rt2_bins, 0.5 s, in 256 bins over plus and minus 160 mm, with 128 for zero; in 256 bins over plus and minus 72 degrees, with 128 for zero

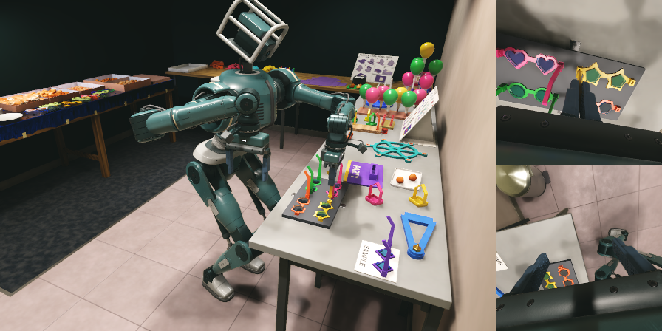R 356 -386 920, 0 0 -100, -97 -24 0, 100. L 475 -74 807, 1 0 -100, 25 -97 0, 5. Base. Camera 917 -1056 1349, -58 70 -42, 77 64 1

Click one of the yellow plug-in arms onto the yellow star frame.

0 128 128 128 128 128 128 24 128 129 114 128 128 128 255 128 128 128
